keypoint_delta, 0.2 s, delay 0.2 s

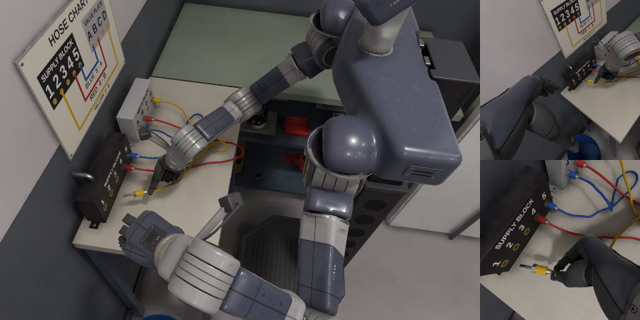R -205 825 527, -45 75 -48, -9 50 86, 0, tips 16 37 126, 17 53 126, 7 45 62, -10 43 56, -22 42 51. L -106 585 267, 1 96 27, 84 14 -52, 96, tips 15 12 123, 21 -106 124, 4 -106 125, -13 -107 122, -28 -104 102. Base. Camera 909, 4 79 61, 100 -5 0

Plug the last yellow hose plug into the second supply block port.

R490516498473489509481497515t502528489i504478491m500499500r500500500l500500500 L500500500500500500500500500 B500500500
